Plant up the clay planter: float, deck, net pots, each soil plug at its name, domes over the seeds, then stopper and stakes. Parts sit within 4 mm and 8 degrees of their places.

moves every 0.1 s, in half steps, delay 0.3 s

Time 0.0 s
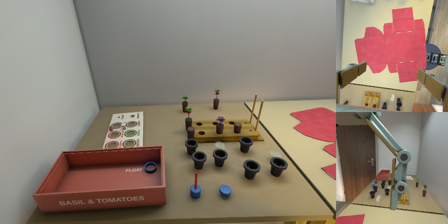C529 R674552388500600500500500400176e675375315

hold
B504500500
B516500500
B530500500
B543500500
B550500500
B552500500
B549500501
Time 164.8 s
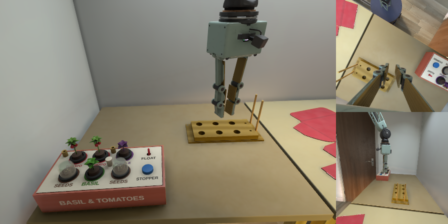C529 R544568380498600500406498466026e582390317

R590498568501520496500
R589500569501520496500
R586498566503520497500
R582500565503520497500
R567502554503516497500
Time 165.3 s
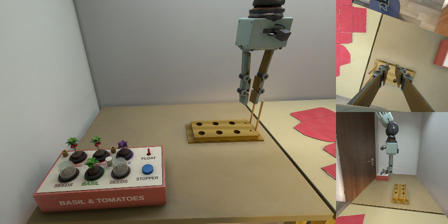C529 R569568397499600499401499485026e597392327

R550504543503512497500
R532508528
R516512515503502497500
R506514506
R501510501
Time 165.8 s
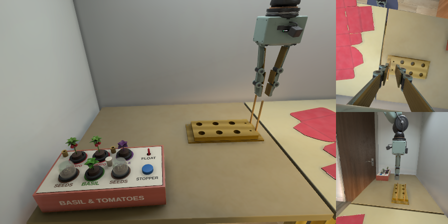C529 R587568412499600499400499500026e609396336

R500504500
hold
hold
hold
R499512499
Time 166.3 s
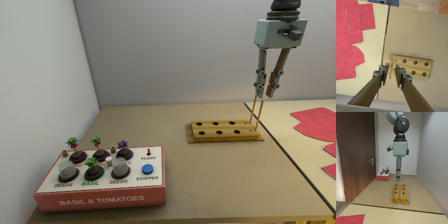C529 R589570413500600500400500500026e610397338

R499526499
R500550500
R500566500
R500570500
R500558500
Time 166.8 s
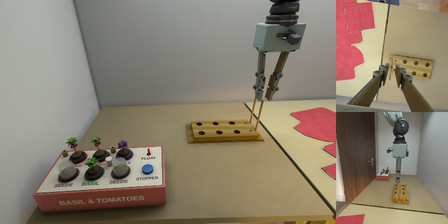C529 R588574413500600500400500500026e609399339

R500540500
R500524500501500501474
R500512500
R500504500
hold
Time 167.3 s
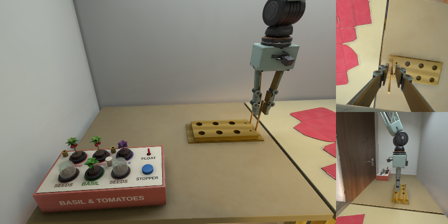C529 R588589413500600500400500500026e607408347

hold
hold
hold
hold
R500488500
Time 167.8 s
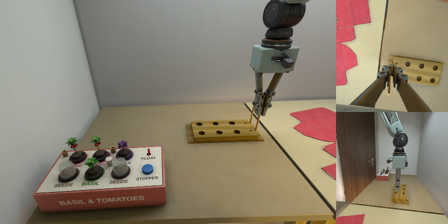C529 R588590413500600500400500500006e607409347

R499472499
R490444496
R479426493
R457414487
R440420481
R420434476
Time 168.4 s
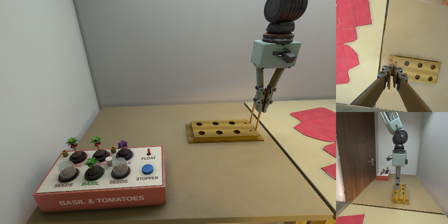C529 R588584413500600501400500500006e607405344

R406448473
R399464472
R396476469
R395486471
R395492468
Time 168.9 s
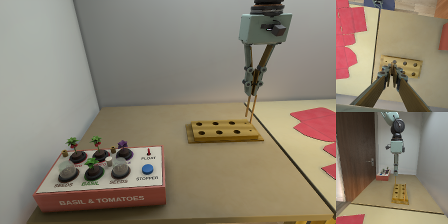C529 R570565407500600501400500500006e600394331

R395494468
R393492469
R395494468
R393494469
R395494468
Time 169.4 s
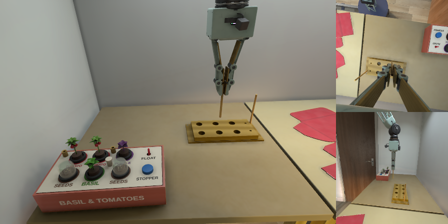C529 R541560399501600500400501500006e584395324

R396494469
R395496468
R393494469
R393494469
R393494469
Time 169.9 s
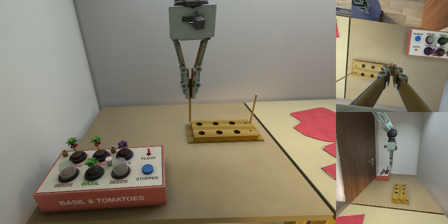C529 R513558390501600500400501500006e568399318

R395494468
R396494469
R395496471500500503500
R396496469
R399504469
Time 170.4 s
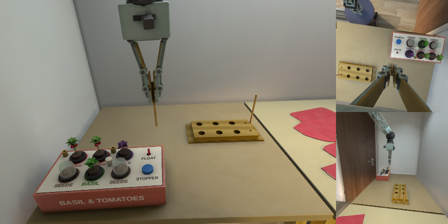C529 R483556381501600500400501500006e552406312

R410514472
R433530483
R460540489
R482534496
R494524500
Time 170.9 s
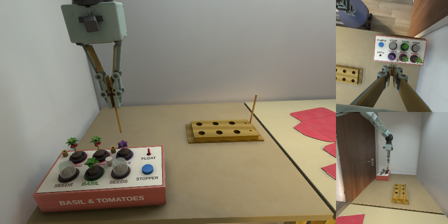C529 R456556373502600500400502500006e537418308

R501512501
R501506501
R500502500
hold
hold
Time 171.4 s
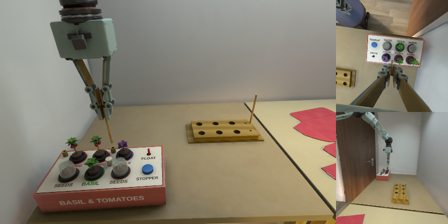C529 R450564372500600500400500500006e532423308

hold
R500510500
R500520500
R500528500
R500528500
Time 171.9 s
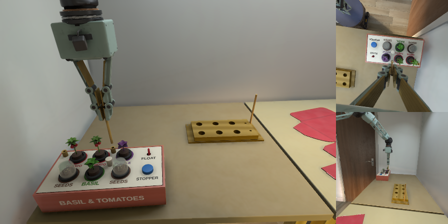C529 R450564372500600500400500500006e532423308

R500528500
R500528500
R500528500
R501528499
R501524499
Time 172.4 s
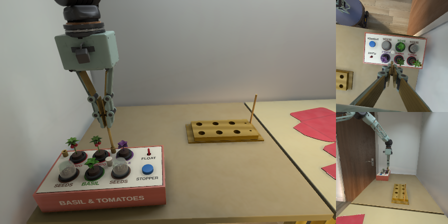C529 R450572372500600500400500500006e531427309

R501530499
R500532500
hold
hold
R501516499
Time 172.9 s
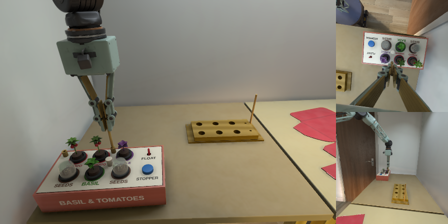C529 R450574372500600500400500500006e530428310

R501504499500500500515
R501502499
hold
R500500500
hold
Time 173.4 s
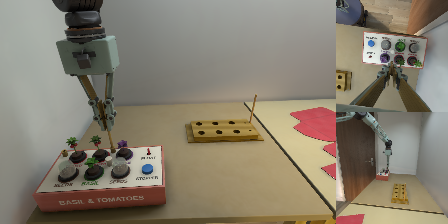C529 R450574372500600500400500500006e530428310

hold
R500498500
R500488500
R500472500
R500448500
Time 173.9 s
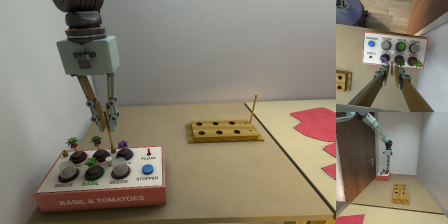C529 R450574372500600500400500500021e530428310

R503428500
R510424504
R524436509499500499505
R551462522
R578486531
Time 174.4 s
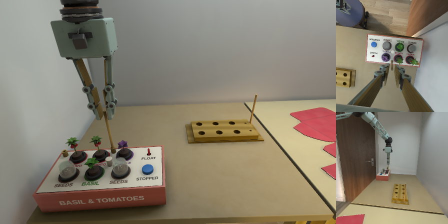C529 R451561372499600500400499500021e533422308

R594502538
R597508541
R600510541
R601510542
R601510542
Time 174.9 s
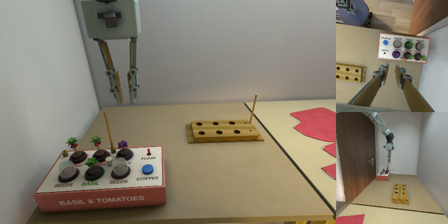C529 R469555379499600500400499500026e544412310

R600510541
R600508541
R600510541
R601512539
R598510539
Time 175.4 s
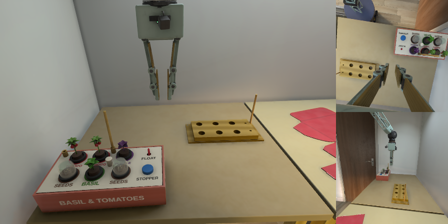C529 R496557390499600500400499500026e559405317

R600508541
R600510541
R600510541
R601510539
R600512541
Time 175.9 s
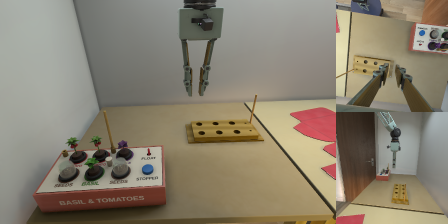C529 R524560401499600499400499500026e574401325

R600512541
R600510541
R600510541
R600510541
R600512541
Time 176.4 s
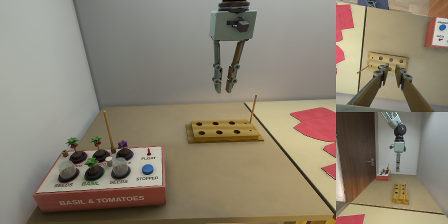C529 R551563412499600499400499500026e589400332

R597510538
R588510535
R574510530
R556510523
R533512515
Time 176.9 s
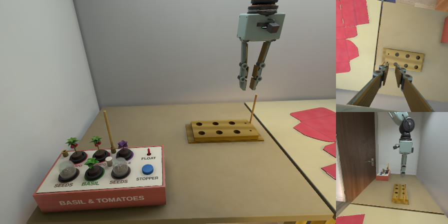C529 R578566423499600499400499500026e604402340

R516514507
R504512501
R500508500
hold
hold
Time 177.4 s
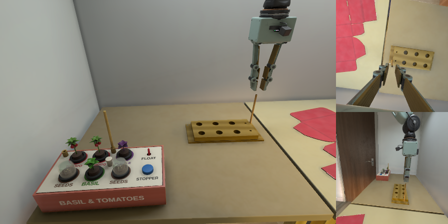C529 R589569428499600499400499500026e611404344

R500500500
hold
R500502500
R499512499
R497526500
R499550501
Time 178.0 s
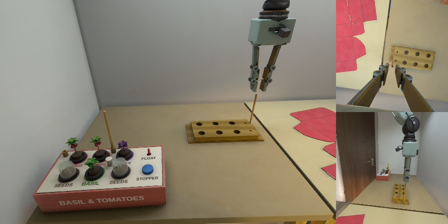C529 R589570428500600500400500500026e611405344

R499566501
R500570500
R500560500
R500540500
R500524500501500501474
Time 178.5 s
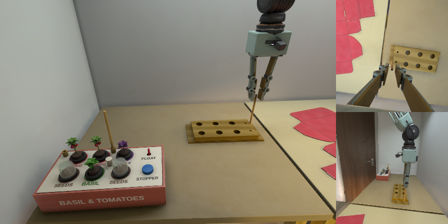C529 R589582428500600499400500500026e609411349

R500510500
R500504500
hold
hold
hold
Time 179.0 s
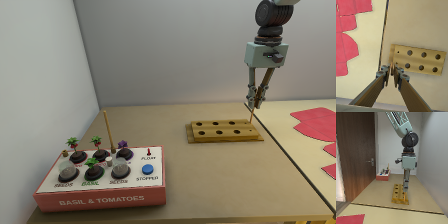C529 R589590428500600500400500500007e608417353

hold
hold
R500488500
R499472499
R490444496
R479424493
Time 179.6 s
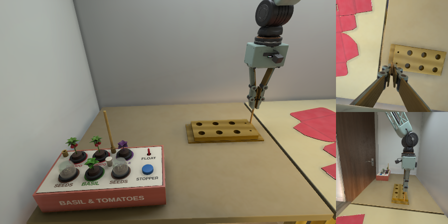C529 R589590428500600500400500500006e608416353

R460414487
R442418480
R422430475
R410444472499500499500
R402462469
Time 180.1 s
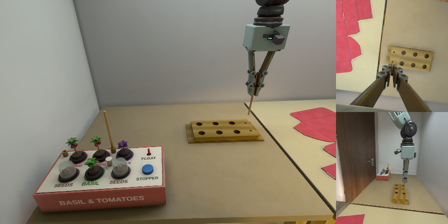C529 R583573426499600501400499500006e607407345

R396472467
R396480467
R396486467
R396488467
R396490467
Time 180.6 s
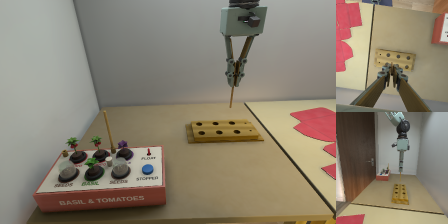C529 R557560417501600500400501500006e594400335

R396490464
R395490465
R396490467
R396490467
R395490465
